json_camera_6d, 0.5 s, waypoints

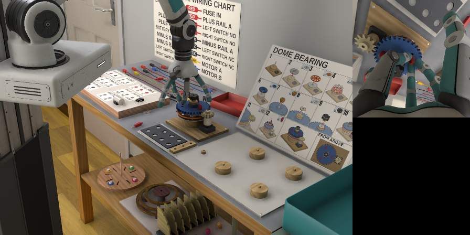R 23 -68 1531, 0 90 43, -27 -41 87, 9, tips 0 -11 146, 89 -29 145, 8 11 146, -7 10 147, -90 -29 145. Base. Camera 682, 0 -91 -42
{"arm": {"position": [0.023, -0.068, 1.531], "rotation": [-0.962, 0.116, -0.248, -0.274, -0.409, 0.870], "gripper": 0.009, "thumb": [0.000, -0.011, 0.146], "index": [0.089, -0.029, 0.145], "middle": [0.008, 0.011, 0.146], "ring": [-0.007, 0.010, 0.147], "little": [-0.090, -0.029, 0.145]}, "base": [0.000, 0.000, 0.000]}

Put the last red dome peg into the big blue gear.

{"arm": {"position": [0.023, -0.058, 1.537], "rotation": [-0.962, 0.116, -0.248, -0.274, -0.410, 0.870], "gripper": 0.000, "thumb": [0.000, -0.004, 0.142], "index": [0.089, -0.029, 0.145], "middle": [0.003, 0.005, 0.142], "ring": [-0.002, 0.003, 0.142], "little": [-0.089, -0.029, 0.145]}, "base": [0.000, 0.000, 0.000]}
